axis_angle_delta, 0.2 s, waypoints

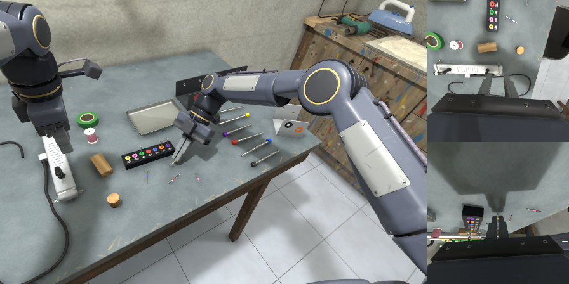R 579 3 28, -31 58 -75, -87 -50 -2, 2. L 570 251 170, -1 0 -100, -99 -13 1, 26. Camera 165 147 554, 60 -36 -72, -39 -91 14

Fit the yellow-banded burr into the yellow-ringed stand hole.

right position: 0.1 0.3 1.2; rotation: -0.13 -0.73 0.67 7.5; gripper: 0.0
left position: 0.0 0.0 0.0
